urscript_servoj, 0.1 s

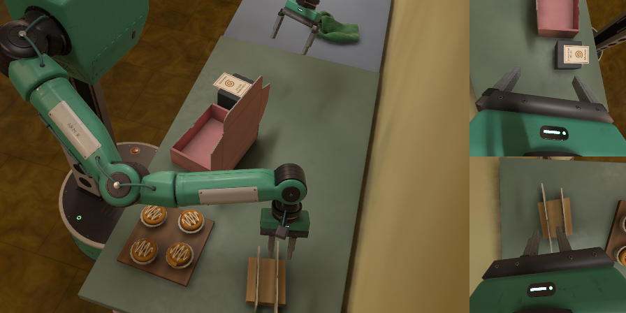R joints 65 19 -52 57 -147 99 90, 795 -284 135, 15 -32 -93, -92 -40 -1, 34. L joints 49 57 -33 99 101 -102 113, 545 337 252, -12 -49 -86, -97 23 0, 110. Torso joints 697. Base. Camera 861 -762 1113, -24 56 -79, 89 45 4
servoj([1.1314, 0.3379, -0.9018, 0.9931, -2.5717, 1.7196, 1.5650]) # right
rq_move(175) # right
servoj([0.8469, 0.9991, -0.5750, 1.7357, 1.7640, -1.7836, 1.9806]) # left
rq_move(0) # left
set_torso([0.697])
set_base([0.000, 0.000, 0.0000])

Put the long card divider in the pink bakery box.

servoj([1.1504, 0.3282, -0.9690, 0.9304, -2.5126, 1.6738, 1.6026]) # right
servoj([0.8470, 0.9997, -0.5742, 1.7373, 1.7652, -1.7837, 1.9817]) # left
set_base([0.000, 0.000, 0.0005])
